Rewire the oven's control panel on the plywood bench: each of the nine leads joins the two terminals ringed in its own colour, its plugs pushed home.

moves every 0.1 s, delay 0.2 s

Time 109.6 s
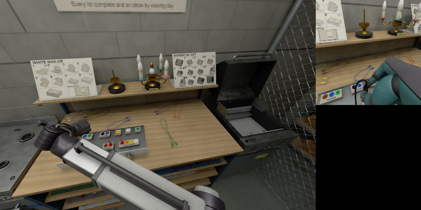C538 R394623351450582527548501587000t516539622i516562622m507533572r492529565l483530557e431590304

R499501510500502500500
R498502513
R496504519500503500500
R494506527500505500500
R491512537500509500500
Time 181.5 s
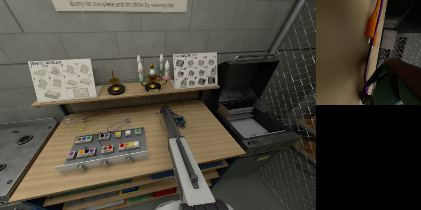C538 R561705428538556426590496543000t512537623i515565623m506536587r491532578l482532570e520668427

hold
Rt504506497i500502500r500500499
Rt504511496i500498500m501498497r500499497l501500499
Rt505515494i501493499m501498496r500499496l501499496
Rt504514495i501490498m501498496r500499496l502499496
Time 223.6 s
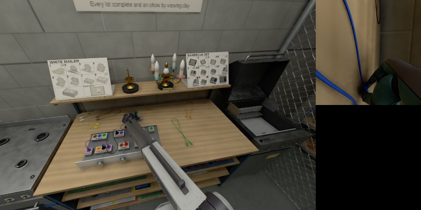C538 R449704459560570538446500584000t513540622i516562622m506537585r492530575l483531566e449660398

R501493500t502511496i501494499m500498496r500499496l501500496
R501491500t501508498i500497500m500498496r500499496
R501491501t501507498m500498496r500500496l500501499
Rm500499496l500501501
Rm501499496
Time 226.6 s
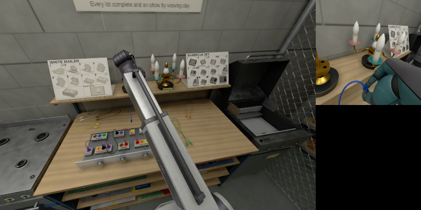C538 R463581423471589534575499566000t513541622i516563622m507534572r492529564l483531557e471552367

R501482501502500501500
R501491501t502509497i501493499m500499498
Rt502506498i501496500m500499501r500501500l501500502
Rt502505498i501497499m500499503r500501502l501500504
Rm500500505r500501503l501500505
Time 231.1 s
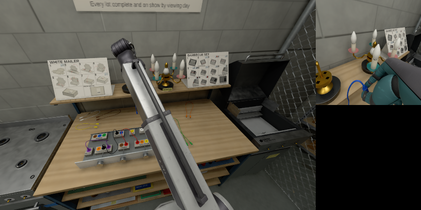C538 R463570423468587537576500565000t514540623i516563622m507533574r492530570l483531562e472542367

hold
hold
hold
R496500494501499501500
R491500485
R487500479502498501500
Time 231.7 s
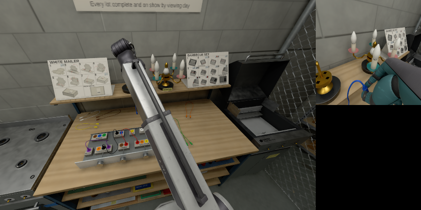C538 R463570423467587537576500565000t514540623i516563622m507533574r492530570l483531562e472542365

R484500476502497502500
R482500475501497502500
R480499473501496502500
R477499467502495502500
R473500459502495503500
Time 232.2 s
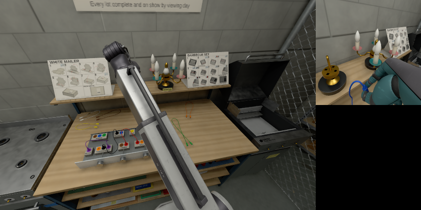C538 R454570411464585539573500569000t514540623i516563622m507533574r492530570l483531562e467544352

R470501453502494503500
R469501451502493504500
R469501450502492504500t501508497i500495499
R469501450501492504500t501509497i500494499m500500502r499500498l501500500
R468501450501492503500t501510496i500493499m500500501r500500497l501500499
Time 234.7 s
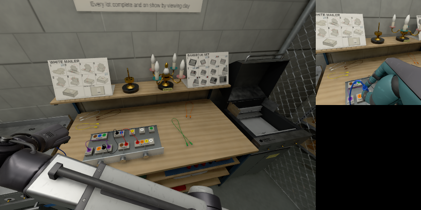C538 R396597319447582523540500591000t514541623i516564622m507533574r492530568l483531560e436570278

R501499501
hold
R501498502
hold
hold
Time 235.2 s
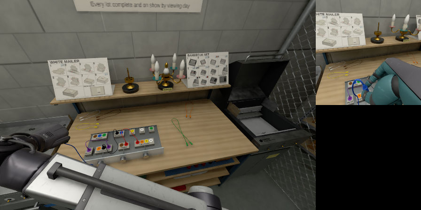C538 R396597319447582523540500591000t514541622i516564622m507533574r491529569l482531562e436569278

hold
R501504505
R501510511
R500516519
R498521527
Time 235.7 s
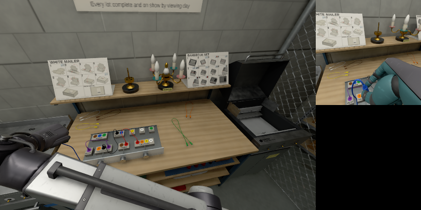C538 R396598321447582523540500591000t514541622i516564622m507533574r491529569l482531562e436571280

R496519533500501500500
R495514534500503500500
R496508527500503500500t499506497i501494499l501500501
R497504518500502500500t499507497r500500499
R498501513500502500500m500500502r500500498l501500500
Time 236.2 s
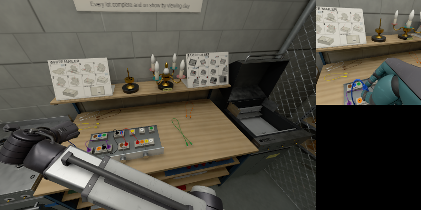C538 R393607335448582524543501590000t514541622i516564622m507533574r491529569l482531562e433578292

R498500511t500506498i500496499r500500499l501500501
R499500510500501500500m500500503
R499501510500501500500
R499501510500502500500m500500504
R499501510
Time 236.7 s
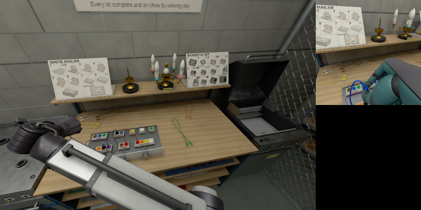C538 R392608341448582525545501589000t513541622i516564622m507533574r492529569l482530562e431578295

R499500510500501500500
R499500510500501500500
R498501510
R498501510500501500500
R499501511500502500500
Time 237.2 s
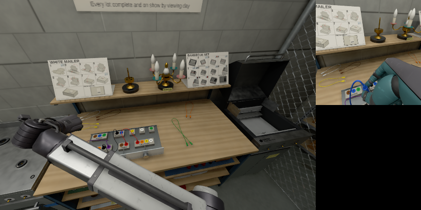C538 R391609345449582526547501588000t513541622i516564622m506533575r492529570l482530562e428578299

R499501511
R499501510500501501500
R498500511500502501500
R498501513500502500500
R497502516500502500500
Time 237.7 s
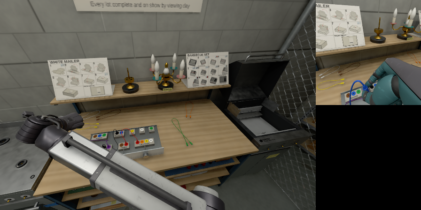C538 R389610351450582528549501587000t513541622i516564622m506533575r492529570l482530562e426579304

R495505525500504500500
R492509535500506500500
R489516544500509500500
R488521549500511500500
R488527549500512500500
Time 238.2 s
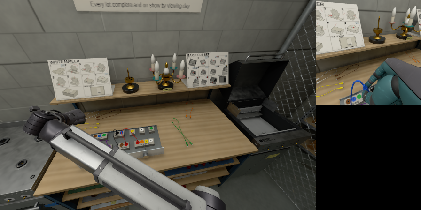C538 R386613364452582532556501583000t513541622i516564622m506533575r492529570l482530562e417582316

R488530547500512500500i501495500m500500503
R489535545500512500500t501507497i501494499m500500502
R490539541500512500500t501508497i501493499m500500501r500500498l501501500
R492544535500512499500t501509497m501500500r500500497l501501499
R494548528500512499500m500499499r500500496l501500498
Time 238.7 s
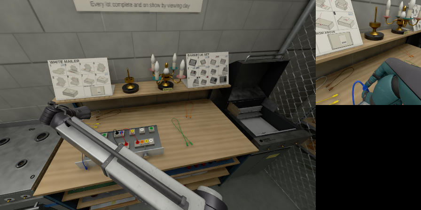C538 R380627387460582540571501570000t513541622i516564622m506533575r492529570l482530562e405592334

R498553518500511500500
R502555507500509500500r500500497l501500499
R506554493500506500500
R509552483500503500500
R509547482
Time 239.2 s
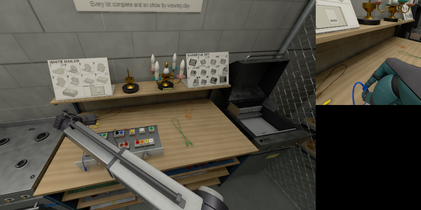C538 R378655399470583548584500554000t513541622i516563622m506533573r492529567l483531559e393616345

R507541487499501500500
R504531494
R501522499
R500511501t501506498i500497500m500500502r499500500l501500502
Rm500500503r500500501l501500503
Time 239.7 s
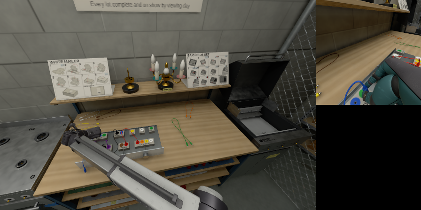C538 R382679392471583549586500551000t513541622i516563622m506533573r492529566l483531559e395638339

R501500501m500500504r500500502l501500504
hold
R501500501501500501500
R499503503504500504500
R496507506507499506500
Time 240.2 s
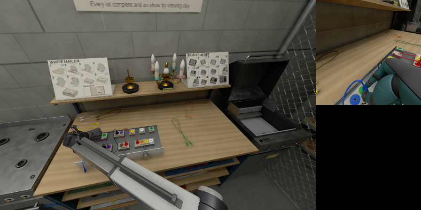C538 R381681392471583548586500551000t513541622i516563622m506533574r492529569l483530562e395639339

R495508508509499508500
R495508509510500509500
R496508509510500508500m500500504r499500500
R496508508510500507500
R498509505506500505500
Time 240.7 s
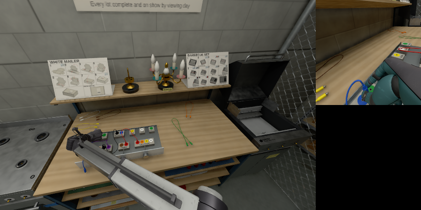C538 R379684395462572558586503551000t513541622i516563622m506533575r492530569l483530562e397646338

R500510502
R501508501
R501505501
R501502501500500500500
hold
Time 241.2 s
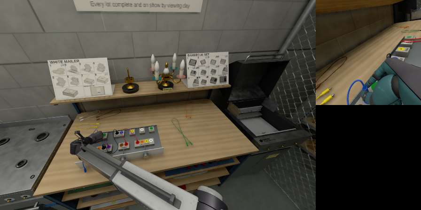C538 R378689397458564565586504552000t514541622i516563622m506533575r492530570l483531562e398653337

hold
R500501501
R500502501
R500503501
R500504501
R500504501
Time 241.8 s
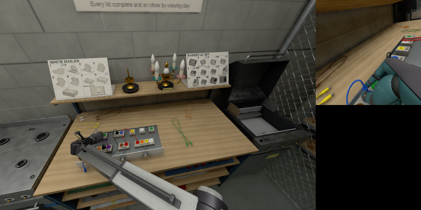C538 R377690397458563565586504552000t514541622i516563622m506533575r492530570l483531562e398654337

R501505500
hold
Rm500500502r500500499
Rt500505499i500498500
Rt500506498i500497499
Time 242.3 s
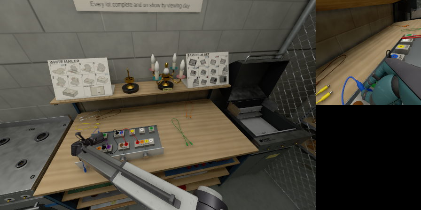C538 R377692397458563565586504552000t515543621i516560622m506533576r492530570l483531562e397656337

Rt500500501m500503512r499502508l499502508
Ri500497499
Ri499505501
Rt498490499i499505501m500501503
Rt498489499i499505501m500501503
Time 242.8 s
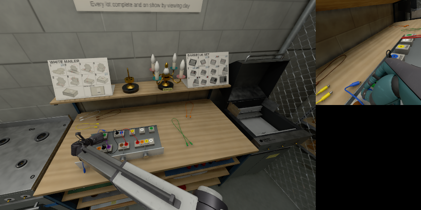C538 R377692397458564565586504552000t517543623i516557621m506535582r491531577l481532569e398656337

Rl501500501
Rm500501502
hold
Rm500500501
hold
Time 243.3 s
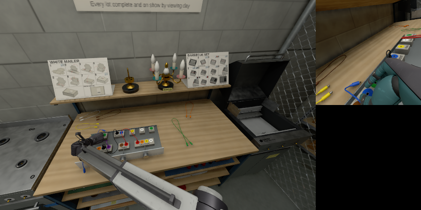C538 R377692397458563565586504552002t515532622i516563622m506536586r491532579l482532570e398656337

hold
hold
hold
Rt500497500i500503500
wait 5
R501493501
R502484500
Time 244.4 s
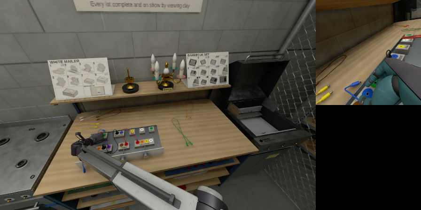C538 R377692397458563565586504552006t515529622i516566622m506536587r491532579l482532570e398656337

R505477495
R508474488
R511474484
R512478484
R508487490
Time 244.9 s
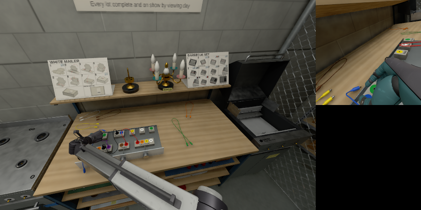C538 R379683394458564565585504552007t515529622i516566622m506536587r491532579l482532570e400648335

R503495497
hold
hold
hold
hold
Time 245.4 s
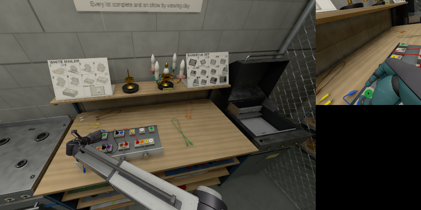C538 R382677390458563565586504552007t515529622i516566622m506536587r491532579l482532570e403643330

hold
R500501501
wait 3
R503485499
R506470493499500501500
R517466476495501502500
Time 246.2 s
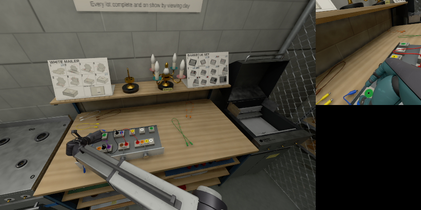C538 R382677390458564565586504552007t515529622i516566622m506536587r491532579l482532570e403643330

R527470459491502502500
R531479448488501501500
R528489443486500499500
R522500441483500497500
R516509440481499495500
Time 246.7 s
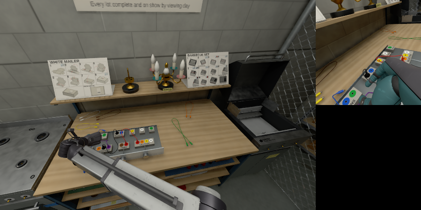C538 R394662367457573554586514549007t515529622i516566622m506536587r491532579l482532570e416624314

R509518441479498493500
R501524442478497491500
R493530444478496489500
R488534449479496488500
R485537458481496488500
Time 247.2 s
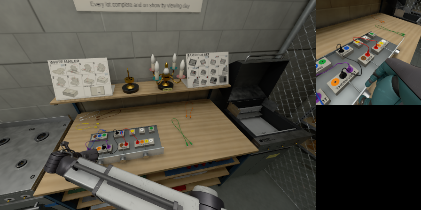C538 R398671337465590526586520546007t515529622i516566622m506536587r491532579l482532570e418621302

R485537469485497490500
R490531484491498494500
R496524494
R499514499
R500505501499500500500
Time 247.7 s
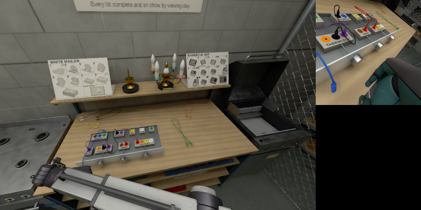C538 R392689319480598502587517546007t515529622i516566622m506536587r491532579l482532570e405632296

hold
hold
R495502507502501503500
R488505513504501506500
R486506515505502507500
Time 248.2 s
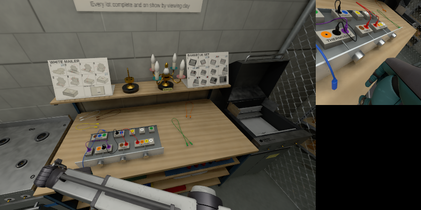C538 R391692319479598502587518546007t515529622i516566622m506536587r491532579l482532570e404635297

R486506515505502507500
R486507515505502507500
R487506514504502507500
R490504512
R494503510
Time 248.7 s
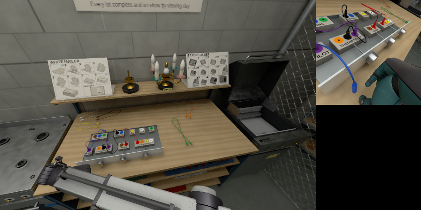C538 R383695326468594511586524545007t515529622i516566622m506536587r491532579l482532570e401638299

R497502508
R498501506
R498501504
hold
R500500502
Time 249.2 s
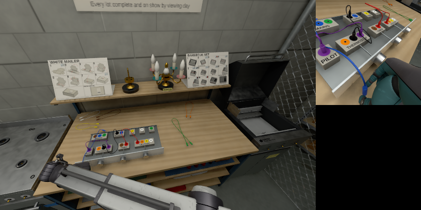C538 R380697331466593512586526545007t515529622i516566622m506536587r491532579l482532570e399640303

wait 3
Rt500504500i499503500
Rt500505500i499501500
Rt500505500i499501500
Rt500504500i500501500
Rt500504500
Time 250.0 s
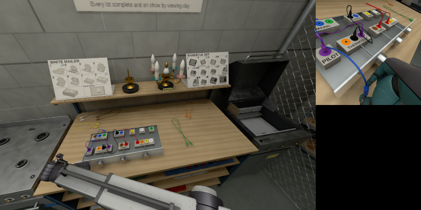C538 R380697331466593512586526545004t515533622i515567622m506536587r491532579l482532570e399640303

hold
Rt500503500i500501501
Rt500503500
Rt500503500
Rt500503500i500496499
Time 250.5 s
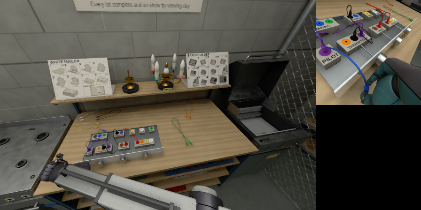C538 R380697331466593512586526545000t515538622i515568623m506536587r491532579l482532570e399640303

Rt500503500i501494499
Rt500504500
Rt500502500i500502501
Rt500504498i500502500m500500499r500499498l501500500
Rt500508496i500496499m500498496r501499496l501500497
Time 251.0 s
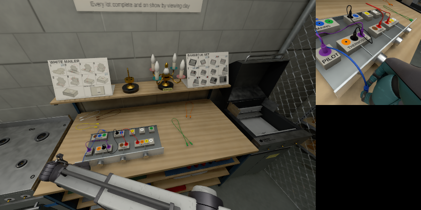C538 R380697331466593512586526545000t515540623i516565622m506537587r491532579l482532570e399640303

Rt501513495i501489498l502499496
R501499501m501498496r500499496
R501497501t501511496m501498496r500499496l502499496
R501495501m501498496r500499496l501499496
R501494501m500498496r500499496l501499496
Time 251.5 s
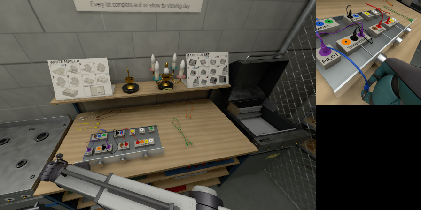C538 R380696331466593512586526545000t516542622i515564622m506536584r492531575l483531566e399640303

R501493501t500512495m500498496r500499496l501499496
R500491501m500498496r500499496l501500497
R500492501
Rm500499496r500499496l500501498
hold
